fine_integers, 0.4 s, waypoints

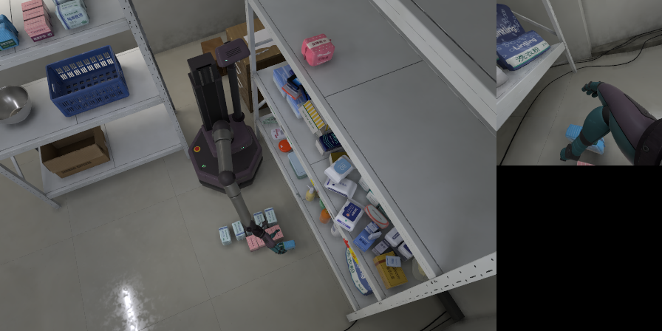R 777 99 225, 12 81 -58, 99 -14 0, 96, tips 15 -23 117, 21 116 118, 4 117 119, -12 117 115, -28 113 96. Camera 1296 -212 2365, -46 13 -88, 38 92 -6
77675,9861,22547,-17771,-15445,-9232,9600,1515,-2272,11734,2117,11590,11815,374,11679,11938,-1249,11725,11537,-2815,11269,9625

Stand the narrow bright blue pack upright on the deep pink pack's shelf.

77732,9907,18147,-17764,-15444,-9234,9600,1574,-2325,11673,2116,11605,11809,381,11742,11895,-1246,11741,11531,-2854,11386,9520
